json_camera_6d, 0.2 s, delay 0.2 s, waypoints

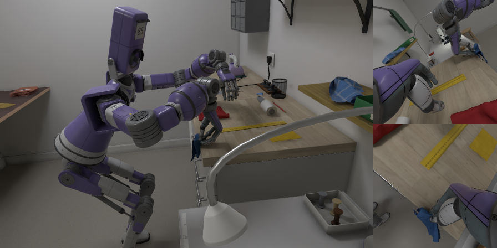R 62 64 1028, -51 83 24, 84 41 36, 0, tips 14 42 124, 22 51 126, 2 47 126, -12 47 122. L 191 -122 1195, 14 97 18, -25 -14 96, 42, tips 15 -18 124, 21 -75 125, 4 -75 125, -12 -76 121. Base. Camera 1368, -8 -91 -40
{"right": {"position": [0.062, 0.064, 1.028], "rotation": [-0.196, -0.384, 0.902, 0.837, 0.413, 0.358], "gripper": 0.000, "thumb": [0.014, 0.042, 0.124], "index": [0.022, 0.051, 0.126], "middle": [0.002, 0.047, 0.126], "ring": [-0.012, 0.047, 0.122]}, "left": {"position": [0.191, -0.122, 1.195], "rotation": [-0.958, 0.183, -0.220, -0.247, -0.142, 0.959], "gripper": 0.042, "thumb": [0.015, -0.018, 0.124], "index": [0.021, -0.075, 0.125], "middle": [0.004, -0.075, 0.125], "ring": [-0.012, -0.076, 0.121]}, "base": [0.000, 0.000, 0.000]}

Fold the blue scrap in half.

{"right": {"position": [0.101, 0.059, 1.030], "rotation": [-0.197, -0.383, 0.903, 0.839, 0.410, 0.357], "gripper": 0.000, "thumb": [0.019, 0.076, 0.107], "index": [0.018, 0.029, 0.115], "middle": [0.006, 0.036, 0.120], "ring": [-0.012, 0.047, 0.122]}, "left": {"position": [0.191, -0.122, 1.195], "rotation": [-0.958, 0.185, -0.219, -0.247, -0.144, 0.958], "gripper": 0.043, "thumb": [0.015, -0.018, 0.124], "index": [0.021, -0.076, 0.125], "middle": [0.004, -0.075, 0.125], "ring": [-0.012, -0.076, 0.121]}, "base": [0.000, 0.000, 0.001]}
